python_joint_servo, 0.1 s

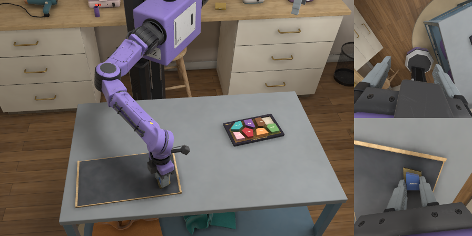R joints 149 84 20 71 68 99 -109, 403 -662 26, 0 0 -100, 88 -48 0, 29. L joints 149 1 10 56 33 -116 46, 551 211 340, 0 0 -100, 1 -100 0, 94. Torso joints 685. Base. Camera 821 -1256 1078, -36 60 -71, 86 51 0
right.servo_j([2.606, 1.472, 0.351, 1.231, 1.180, 1.726, -1.903])
right.gripper.move(0.029)
left.servo_j([2.601, 0.024, 0.166, 0.969, 0.573, -2.030, 0.809])
left.gripper.move(0.094)
torso.move(0.685)
base.move(0.000, 0.000, 0.000)

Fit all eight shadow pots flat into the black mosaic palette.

right.servo_j([2.662, 1.487, 0.361, 1.244, 1.111, 1.803, -1.930])
right.gripper.move(0.023)
left.servo_j([2.603, 0.024, 0.166, 0.972, 0.572, -2.028, 0.808])
